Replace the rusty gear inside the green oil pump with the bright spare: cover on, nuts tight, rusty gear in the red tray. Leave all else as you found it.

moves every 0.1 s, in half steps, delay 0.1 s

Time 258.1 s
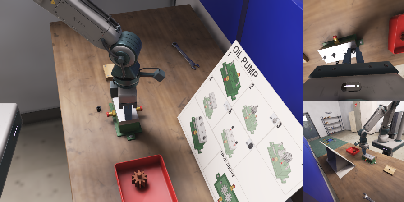C544 R485692435500600500508500400014e412585444

R498500501500500500510
R498500501500500500508
hold
hold
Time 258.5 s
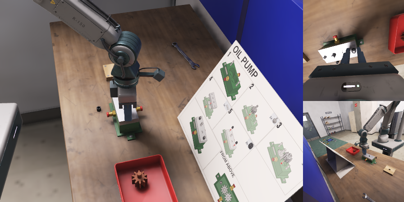C544 R484692435500600500508500400022e412585444

R502492499500486500500
R500480500500458500500
R498466501500428500500
R494458505501402502500
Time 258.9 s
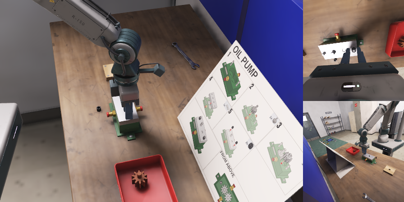C544 R484688435500600500535500406022e410582440

R484458512501386502503
R475460521501380502500
R463468530500380500500
R456478538500380500500
